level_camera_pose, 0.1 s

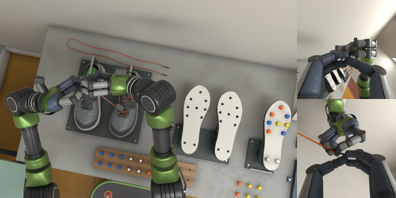R -207 933 176, -100 3 6, -6 -80 -59, 0, tips 0 -5 129, 12 5 131, -12 4 131. L -194 960 170, 92 -11 37, 18 -73 -66, 0, tips 0 4 129, 12 -5 131, -12 -3 131. Base. Camera 1452, -1 99 13, 100 1 0
R448733294400503506494420441000t500500500i500500500m500500500 L451740292592489537518427434000t500500500i500500500m500500500 B500500500

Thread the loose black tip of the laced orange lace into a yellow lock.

R448733294400503506494420441003t500494501i500504499m500505500 Lt500497498i500504498m500502499
